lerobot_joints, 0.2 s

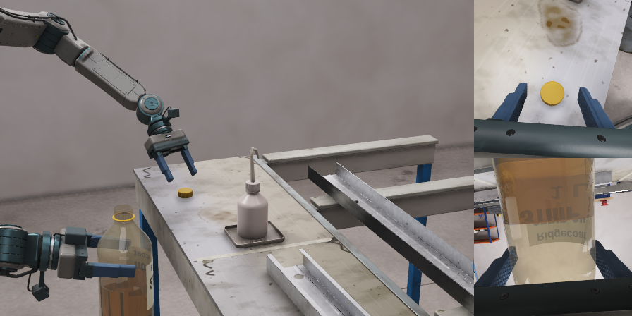R joints 19 -10 87 47 -45 -55, 738 -38 1110, 78 60 -18, -61 79 0, 97. L joints -31 75 84 133 -27 105, 465 631 994, 64 -30 -71, -42 -91 0, 68. Torso joints 943. Camera 1484 -1106 1771, -41 84 -34, 90 44 0
{"right_j1.pos": 19.1, "right_j2.pos": -9.6, "right_j3.pos": 87.2, "right_j4.pos": 47.3, "right_j5.pos": -45.3, "right_j6.pos": -54.5, "right_grip.pos": 88, "left_j1.pos": -31.4, "left_j2.pos": 75.1, "left_j3.pos": 84.2, "left_j4.pos": 132.7, "left_j5.pos": -27.2, "left_j6.pos": 105.5, "left_grip.pos": 62, "t1.pos": 942.7}

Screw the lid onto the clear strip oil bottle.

{"right_j1.pos": 19.0, "right_j2.pos": -9.6, "right_j3.pos": 87.8, "right_j4.pos": 47.3, "right_j5.pos": -45.5, "right_j6.pos": -54.3, "right_grip.pos": 79, "left_j1.pos": -31.9, "left_j2.pos": 75.4, "left_j3.pos": 84.7, "left_j4.pos": 133.2, "left_j5.pos": -26.7, "left_j6.pos": 105.3, "left_grip.pos": 62, "t1.pos": 942.9}
